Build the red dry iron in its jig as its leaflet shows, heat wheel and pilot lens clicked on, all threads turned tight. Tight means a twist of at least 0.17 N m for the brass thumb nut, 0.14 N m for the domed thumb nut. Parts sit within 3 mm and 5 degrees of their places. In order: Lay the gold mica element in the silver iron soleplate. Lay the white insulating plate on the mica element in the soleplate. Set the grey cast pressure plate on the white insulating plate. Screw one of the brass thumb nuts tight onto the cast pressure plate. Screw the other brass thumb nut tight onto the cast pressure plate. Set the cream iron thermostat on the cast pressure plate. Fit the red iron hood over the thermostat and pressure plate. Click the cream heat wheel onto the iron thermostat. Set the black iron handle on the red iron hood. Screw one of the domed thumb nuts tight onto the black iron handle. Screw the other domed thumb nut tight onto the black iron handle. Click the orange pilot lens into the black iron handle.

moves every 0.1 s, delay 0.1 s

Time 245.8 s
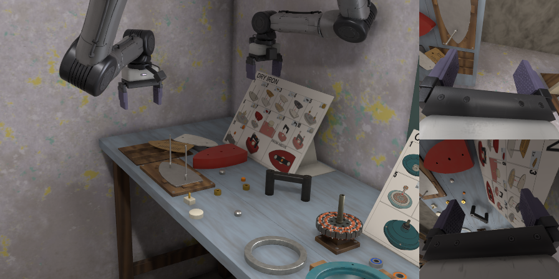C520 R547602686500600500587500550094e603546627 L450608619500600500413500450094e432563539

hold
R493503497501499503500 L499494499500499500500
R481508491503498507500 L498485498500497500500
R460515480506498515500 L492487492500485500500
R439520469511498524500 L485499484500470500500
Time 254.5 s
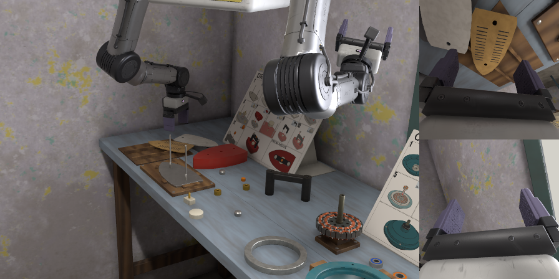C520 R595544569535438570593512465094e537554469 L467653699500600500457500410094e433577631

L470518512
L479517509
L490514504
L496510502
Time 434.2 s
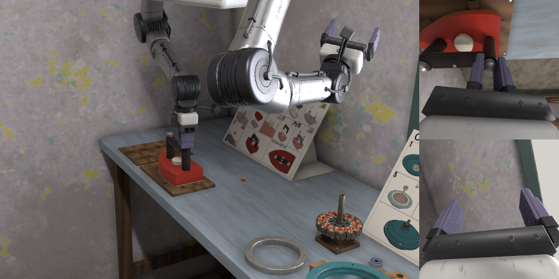C520 R587544567546438564586512450094e514554478 L483641622500600500527500404020e452560690

L500500500500528500500
L500500500500526500500
L500500500500517501500
hold
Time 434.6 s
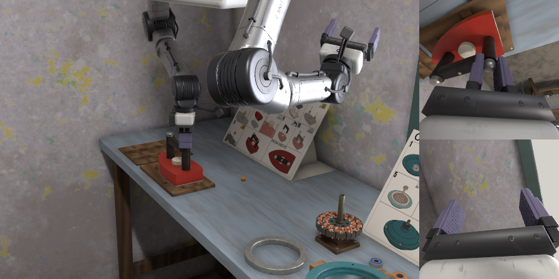C520 R587544567546438564586512450094e514554478 L483641622501600500492500400020e458559692

hold
L500500500500500500510
L500500500500500500506
hold
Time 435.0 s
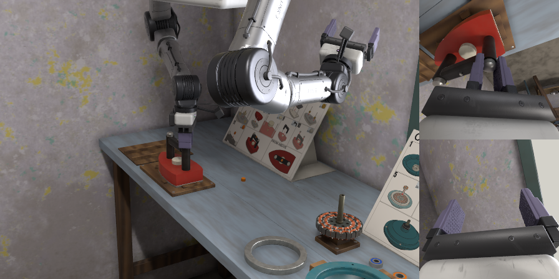C520 R587544567546438564586512450094e514554478 L483641622500600500489500401020e460559692

hold
hold
hold
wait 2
L500491500500500500506
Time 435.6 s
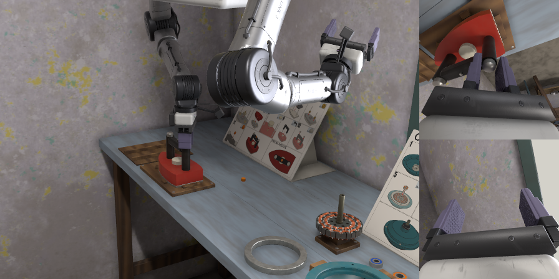C520 R587544567546438564586512450094e514554478 L483641622500600500489500401026e460559692

L502483501500499500500
L514481503500494500500
L528488506500489500500
L540505508500486499500
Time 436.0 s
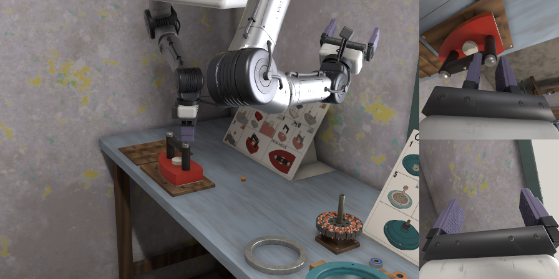C520 R587544567546438564586512450094e514554478 L486635623500600500495500400031e460557694

L544522510500483500500
L545531511500482500500
L545532510500482500500
L544531510500483500500
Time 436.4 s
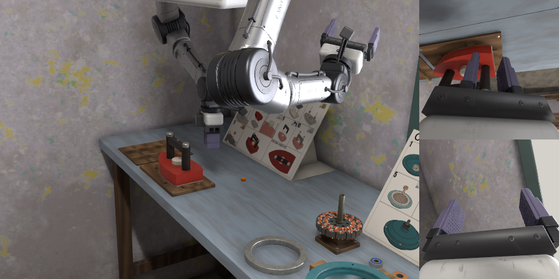C520 R587544567546438564586512450094e513554478 L505644627500600500519500402032e467560691

L543530510500483499500
L540528509500484499500
L534525508500486500500
L526522506500490500500
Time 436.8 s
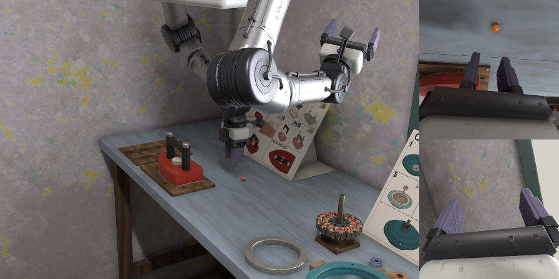C520 R587544567546438564586512450094e513554478 L522657631500600500542500409032e476565684

L517519504500494499500
L507515502500497499500
L502510501
L501505501
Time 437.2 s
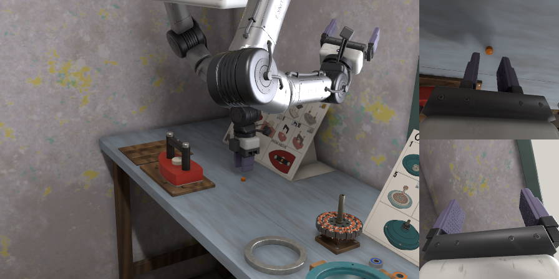C520 R587544567546438564586512450094e513554478 L528664632500600500549500413032e481568678

L500502500500500500500
L500500500
hold
L500501501
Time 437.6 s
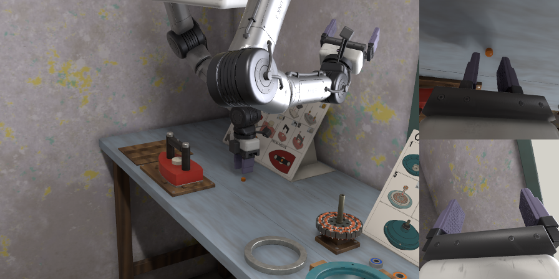C520 R587544567546438564586512450094e514554478 L528665632500600500549500413032e481569677

L500507500
L500514500
L500518499
L500517499
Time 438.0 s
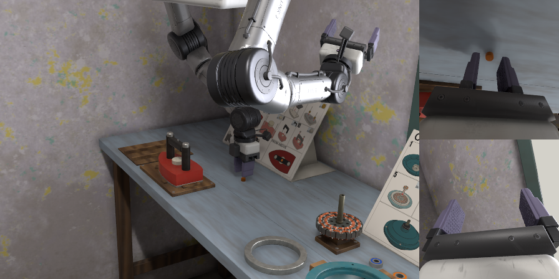C520 R587544567546438564586512450094e514554478 L529670633500600500549500413032e483570674

L499513500
L500508500
L500504500
hold
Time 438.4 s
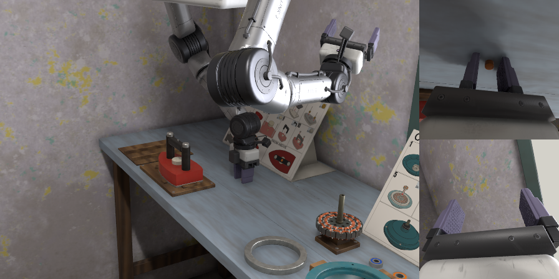C520 R587544567546438564586512450094e514554478 L528674632500600500549500413032e483572672

hold
hold
L500500500500500500476
hold
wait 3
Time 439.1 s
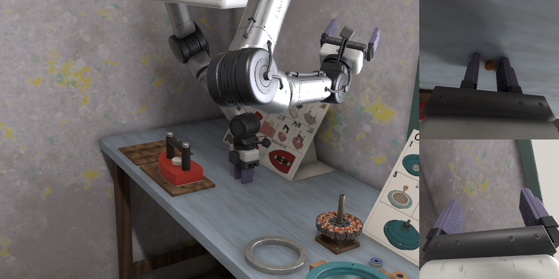C520 R587544567546438564586512450094e514554478 L528674632500600500549500413026e483572672

hold
hold
hold
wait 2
L499491500
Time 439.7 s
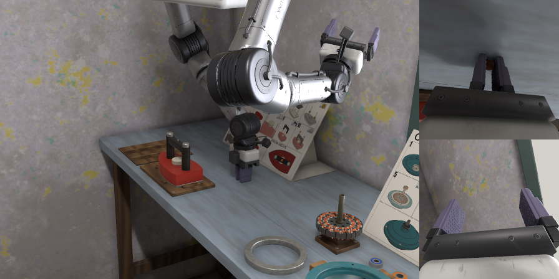C520 R587544567546438564586512450094e514554478 L528674632500600500549500413014e483572672

L495480500
L482470502
L467465502
L456464502
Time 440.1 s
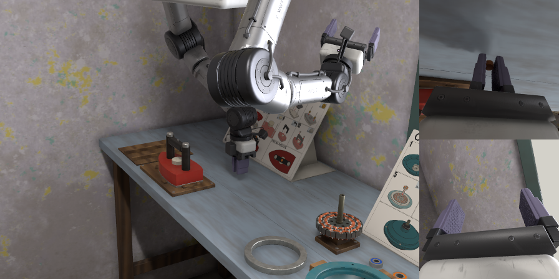C520 R587543567545438564586511450094e514554478 L521662633501600500549500413014e476568680

L453465501
L452466501
L451466501
L451466501
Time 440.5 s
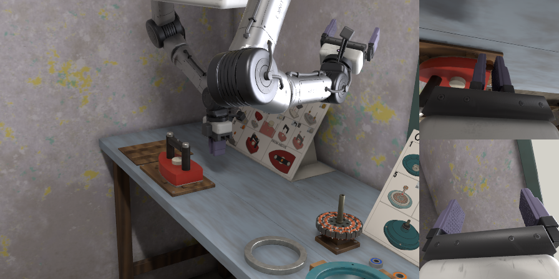C520 R587544567545438564586511450094e514554478 L502648634501600500549500413014e459561690

L453467501
L455470501
L458475501
L465487501
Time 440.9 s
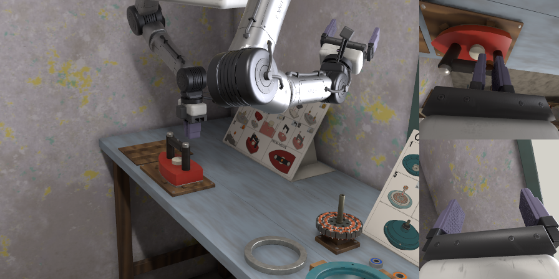C520 R587544567545438564586512450094e514554478 L485636634501600500549500413014e447554695

L474498501
L485506500
L495508500
L500506500
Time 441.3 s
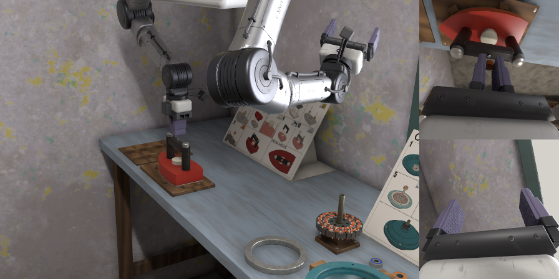C520 R587544567545438564586512450094e514554478 L476636635500600500549500413014e438550696

hold
hold
hold
L500503500
L499505500
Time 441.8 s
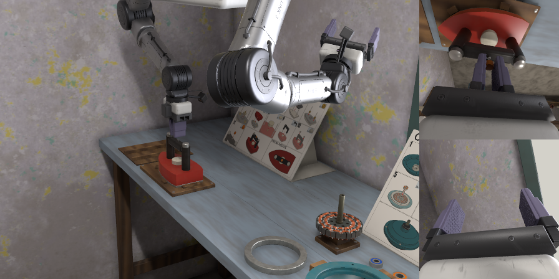C520 R587544567546438564586512450094e514554478 L476637635500600500549500413014e438550695

L500507500
L500507500
L500507499
L500506499
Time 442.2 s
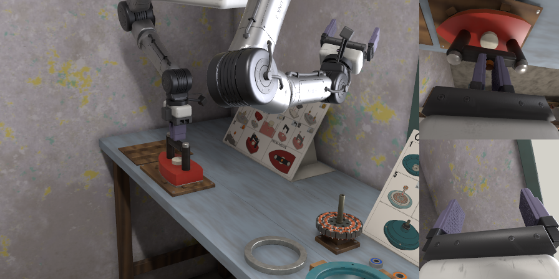C520 R587544567546438564586512450094e514554478 L476640635500600500549500413014e439551695

L500506500
L500507500
L500505500
L500505500
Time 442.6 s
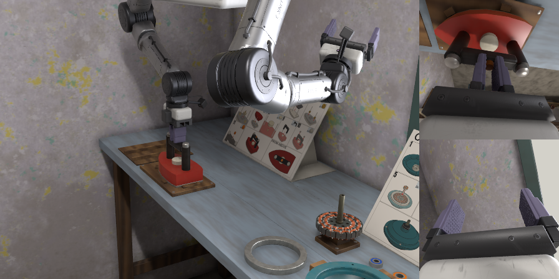C520 R587544567546438564586512450094e514554478 L476641635500600500549500413014e440552694

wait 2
L500502500
L499499500
L500498500
hold
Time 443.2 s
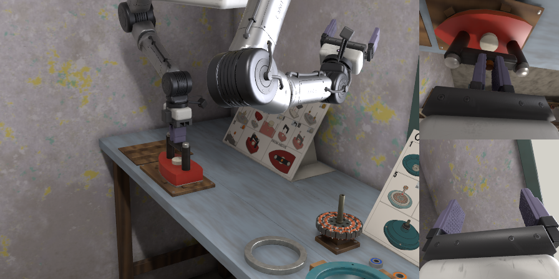C520 R587544567546438564586512450094e514554478 L476641635500600500549500413014e439552694

hold
L500500500
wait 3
L500500500500500500510
hold
hold
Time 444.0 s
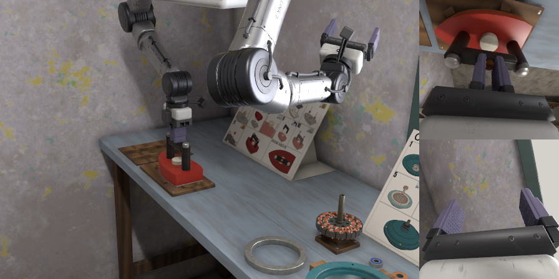C520 R587544567546438564586512450094e514554478 L476641635500600500549500413014e439552694

hold
hold
hold
L499489500500500500540
L500476499500499500540
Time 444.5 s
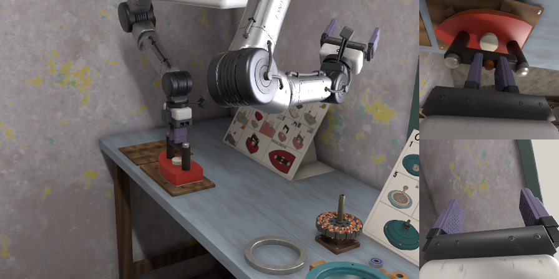C520 R587544567546438564586512450094e514554478 L476641635500600500549500413028e439552694

L503467493500499500537
L506464484
L509471477
L510482475
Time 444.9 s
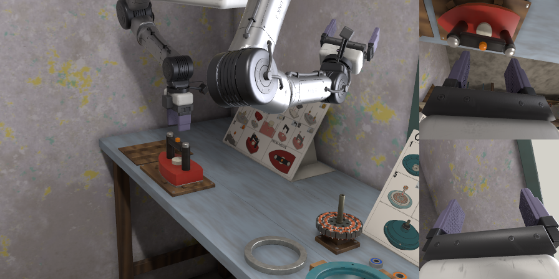C520 R587544567545438564586512450094e514554478 L477627630500600500550500413064e438550695

L508491480
L505495487
L502497495
L501499498
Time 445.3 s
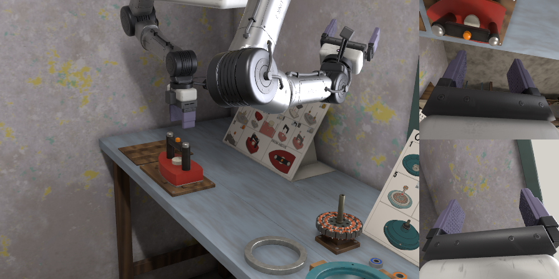C520 R587544567546438564586512450094e514554478 L480623623500600500550500413070e442555692

hold
hold
hold
hold
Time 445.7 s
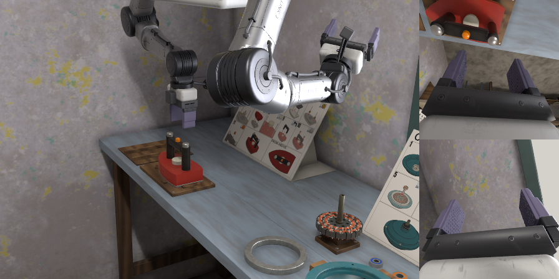C520 R587544567546438564586512450094e514554478 L480623623500600500550500413070e442555692

hold
hold
hold
hold
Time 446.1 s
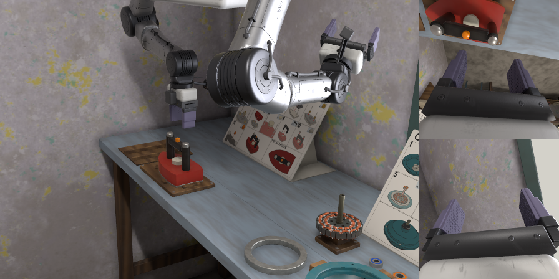C520 R587544567546438564586512450094e514554478 L480623623500600500550500413070e442555692

done
